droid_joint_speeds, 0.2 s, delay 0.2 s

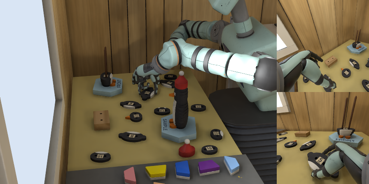R joints 46 79 -47 136 37 -41 123, 485 -130 14, 5 74 -67, 100 -8 0, 37, tips 13 6 105, 13 74 106, 5 37 56. L joints 144 100 -111 123 119 -49 65, 521 200 221, -6 -50 -86, -99 12 0, 47, tips 13 1 105, 13 -80 106, 5 -37 62. Torso joints 101. Base. Camera 625 1424 805, -6 -89 -45, -100 8 -2

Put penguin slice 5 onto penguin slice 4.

[0.89, 0.32, -0.16, -0.28, 1.28, 0.21, -0.72, 0.73, 0.000, 0.000, 0.000, 0.000, 0.000, 0.000, 0.000, 0.000, -0.007, 0.00, -0.01, 0.00, 0.00, 0.00, 0.00, 0.00, 0.42, 0.000, 0.000, 0.000, 0.000, 0.000, 0.000, 0.000, 0.000, 0.000, 0.000, 0.000, 0.000, 0.00]
